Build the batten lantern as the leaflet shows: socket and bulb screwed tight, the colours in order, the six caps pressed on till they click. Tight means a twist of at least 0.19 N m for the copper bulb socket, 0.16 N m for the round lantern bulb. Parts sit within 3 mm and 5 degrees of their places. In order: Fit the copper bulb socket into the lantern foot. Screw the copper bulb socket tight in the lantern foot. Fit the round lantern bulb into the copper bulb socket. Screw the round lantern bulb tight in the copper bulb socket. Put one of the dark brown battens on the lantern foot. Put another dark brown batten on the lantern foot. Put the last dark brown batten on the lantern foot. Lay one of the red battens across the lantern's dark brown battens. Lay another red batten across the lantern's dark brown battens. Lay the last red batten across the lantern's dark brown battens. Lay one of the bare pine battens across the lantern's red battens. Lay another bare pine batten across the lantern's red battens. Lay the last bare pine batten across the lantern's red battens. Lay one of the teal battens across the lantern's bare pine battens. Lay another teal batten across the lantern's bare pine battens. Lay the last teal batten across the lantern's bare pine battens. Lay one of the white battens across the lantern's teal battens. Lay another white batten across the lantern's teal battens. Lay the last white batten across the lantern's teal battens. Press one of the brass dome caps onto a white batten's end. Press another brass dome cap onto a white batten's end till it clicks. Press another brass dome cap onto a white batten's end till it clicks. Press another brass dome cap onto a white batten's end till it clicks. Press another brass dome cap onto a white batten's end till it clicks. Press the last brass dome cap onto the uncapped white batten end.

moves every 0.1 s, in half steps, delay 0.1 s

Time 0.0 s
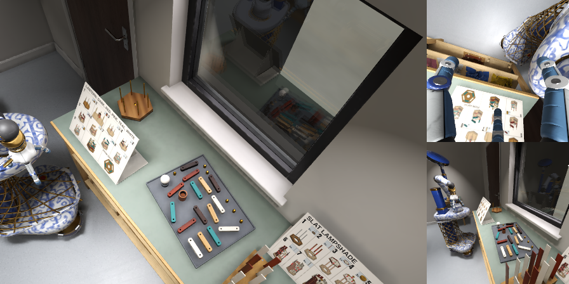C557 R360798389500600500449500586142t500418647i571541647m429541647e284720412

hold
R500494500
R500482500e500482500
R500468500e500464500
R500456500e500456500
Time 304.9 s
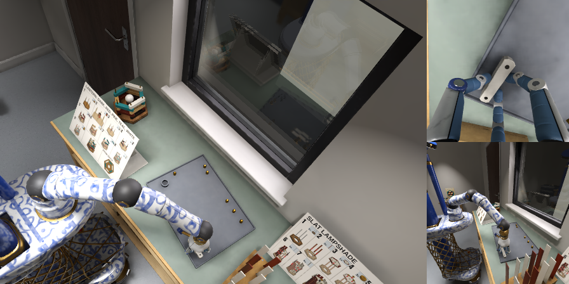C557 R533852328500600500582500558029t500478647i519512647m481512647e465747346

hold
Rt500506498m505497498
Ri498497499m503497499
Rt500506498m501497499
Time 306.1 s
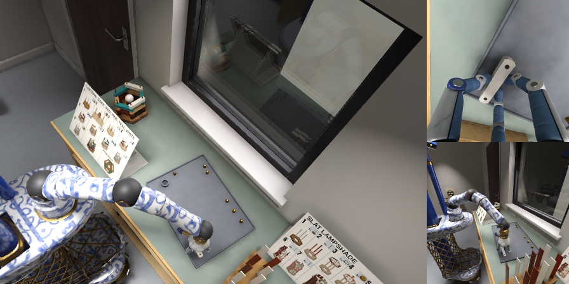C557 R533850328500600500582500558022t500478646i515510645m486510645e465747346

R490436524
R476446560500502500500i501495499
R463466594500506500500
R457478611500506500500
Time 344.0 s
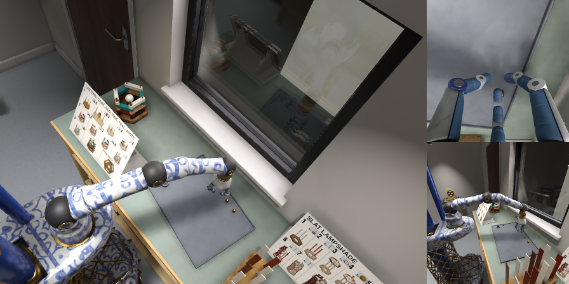C557 R559844393500600500597500525028t500478647i519511647m481511647e486756367

B499454500
B499458500
B499465500
B499475500
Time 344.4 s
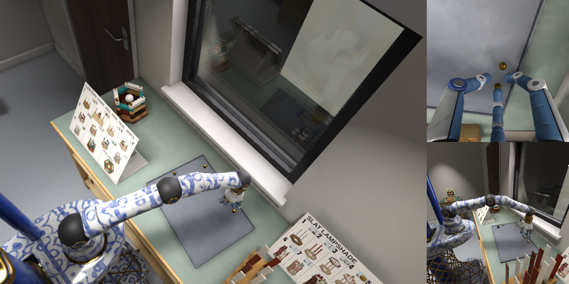C557 R573844378500600500597500525028t500478647i519511647m481511647e500756352

B500486500
hold
hold
hold
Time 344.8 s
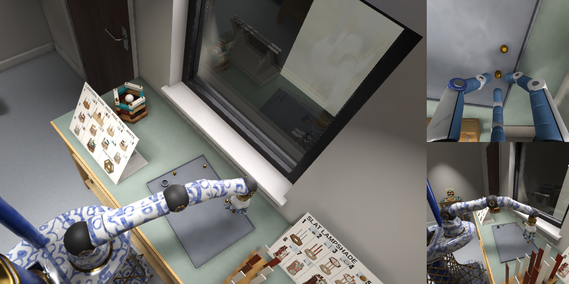C557 R578844373500600500597500525028t500478647i519511647m481511647e505756347

hold
hold
hold
R501514496t500501500i499499500m501499500
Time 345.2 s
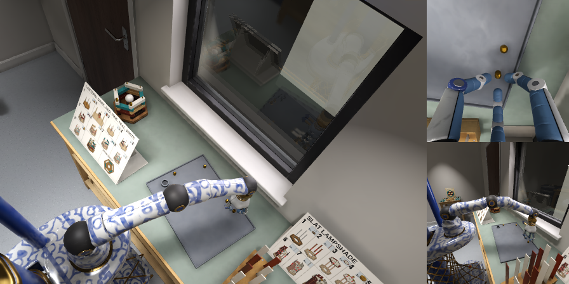C557 R578844373500600500597500525028t500478647i519511647m481511647e505756347

R503530495t500505498i495497498m506497497
R503534497t500503500i498499500m502499500
R502532499t500502499i498499499m503499499
R500522500t500504499i495497498m505497498
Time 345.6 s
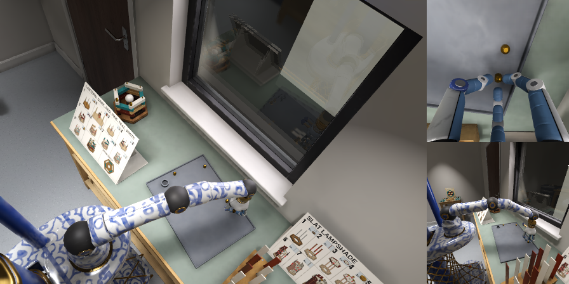C557 R578850373500600500597500525021t500482646i516509646m484509646e506760347

R500512500t500501500i499500500m501500500
Rt500503499i496498499m503498499
Rt500498501i502501502m497502502
Rt500498501
hold
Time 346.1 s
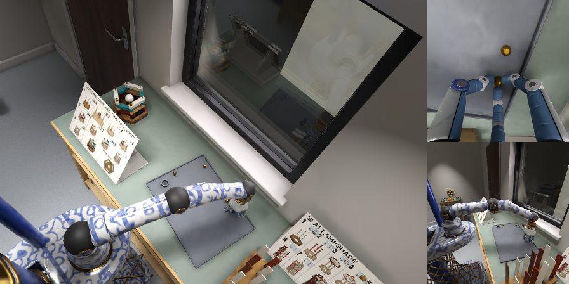C557 R578852373500600500597500525016t500484645i514508645m487508645e506762347

Rt500501500i499499500m501499500
Rt500504500i496498500m504497500
hold
Rt500504500i496498500m504498500
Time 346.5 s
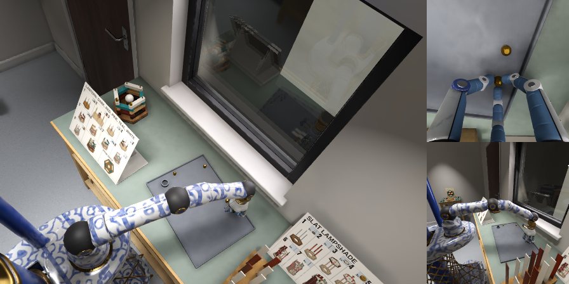C557 R578852373500600500597500525015t500484646i514508647m487508647e506762347

Rt500501500i499499499m501499499
Rt500503498i495497497m505497497
Rt500506497i491495495m509495495
hold
hold
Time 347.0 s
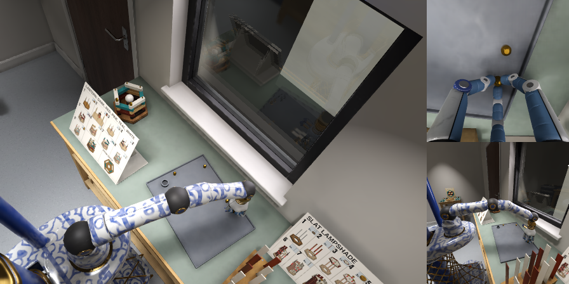C557 R578852373500600500597500525012t500486646i512507646m488507646e506762347

hold
R500496500
R498478501
R492458508
R474444528
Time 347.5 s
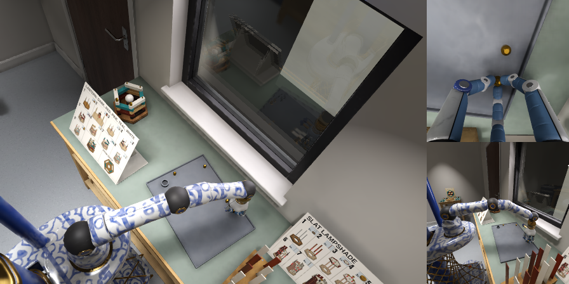C557 R578850373500600500597500525011t500486646i512507646m488506646e506760347

R455438552
R437444572
R426452584
R425456588
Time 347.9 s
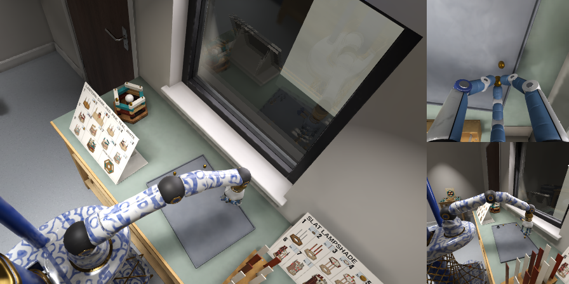C557 R569838383500600500597500525011t500486646i512507646m488506646e499747352

R423456587
R423456587
R424456585
R426458586
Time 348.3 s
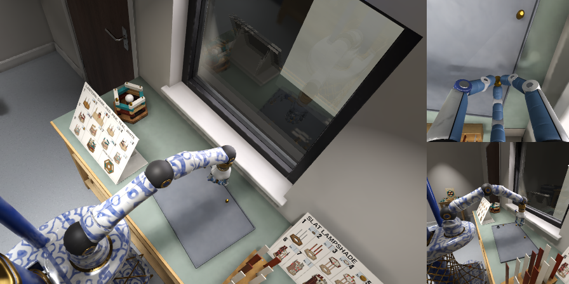C557 R553828403500600500597500525011t500486646i512507646m489506646e488737361

R425456588
R425456588
R424458585
R424458585
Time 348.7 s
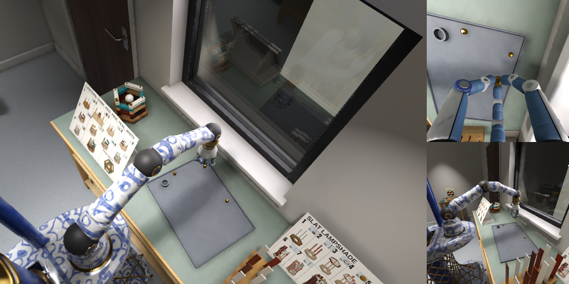C557 R536819422500600500597500525011t500486646i512507646m489506646e479734369

R426458586
R432462579
R440470569
R461492546
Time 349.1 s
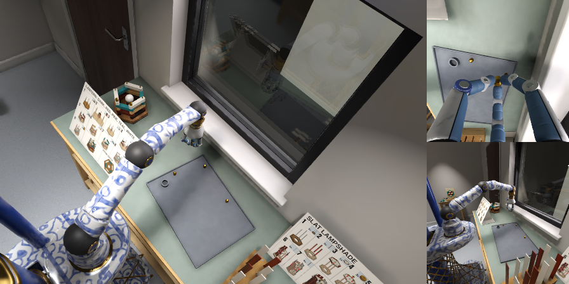C557 R520810441500600500597500525011t500486646i512507646m489506646e471736377

R482516520
R495516505
hold
hold
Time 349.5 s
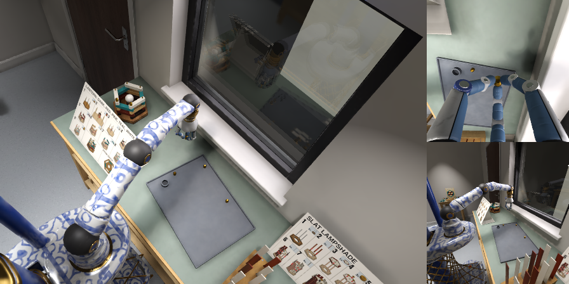C557 R515810448500600500597500525011t500486646i512507646m489506646e469740381

hold
hold
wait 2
R502500499
hold
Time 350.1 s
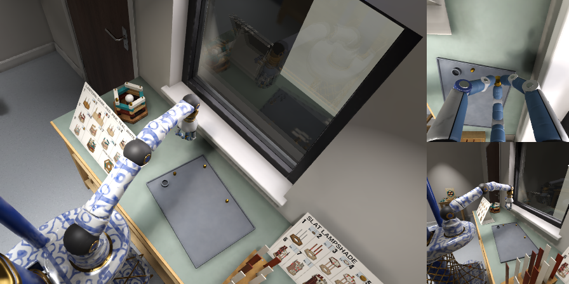C557 R515810447500600500597500525011t500486646i512507646m489506646e469740380

hold
hold
B500501500
B500506500
B500512500
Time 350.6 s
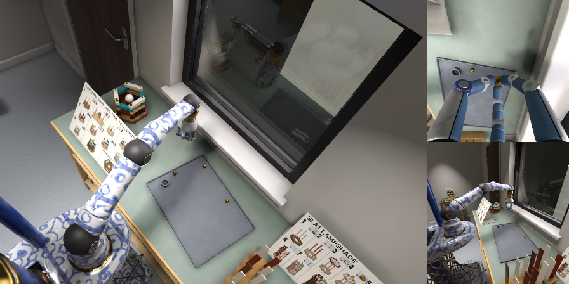C557 R515811447500600500597500525011t500486646i512507646m489506646e469740380

B501519500
B501525500
B500531500
B500537500
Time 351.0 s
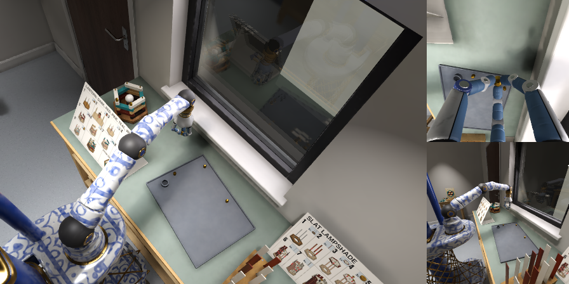C557 R508811454500600500597500525011t500486646i512507646m489506646e463740386

B501541500
B502545500
B501548500
B501550500
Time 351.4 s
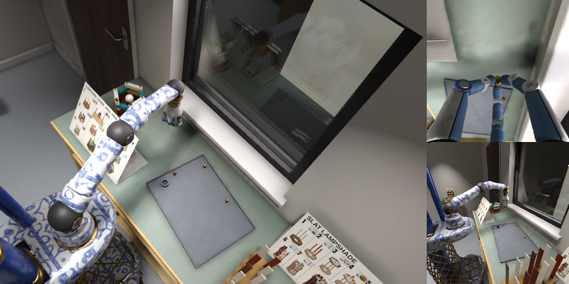C557 R496811468500600500597500525011t500486646i512507646m489506646e451740399

B501552500
B501553500
B501552500
B501551500
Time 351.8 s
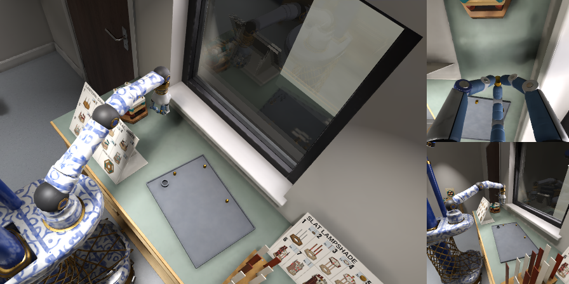C557 R479811485500600500597500525011t500486646i512507646m489506646e435740416

Rt500506497i493496496m507496496 B501549500
B501545500
B501542500
B501538500
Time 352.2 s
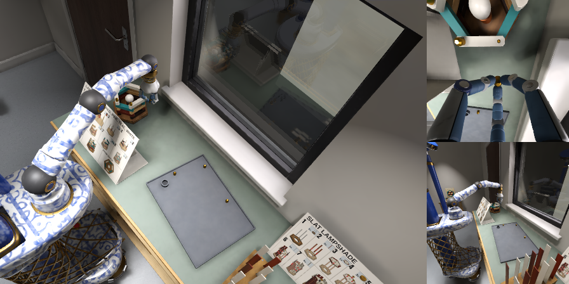C557 R465811500500600500597500525011t500487646i512507646m489506646e421740431

B501532500
B501526500
B501521500
B500515500
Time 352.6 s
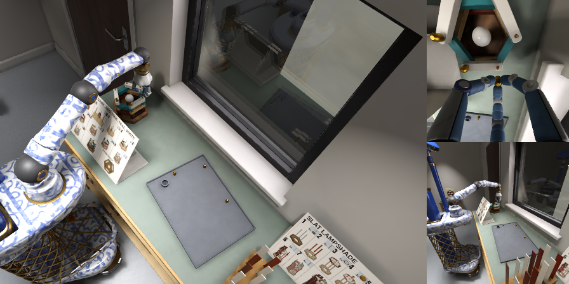C557 R456811510500600500597500525011t500487646i512507646m489506646e411740442

B500508500
hold
hold
hold
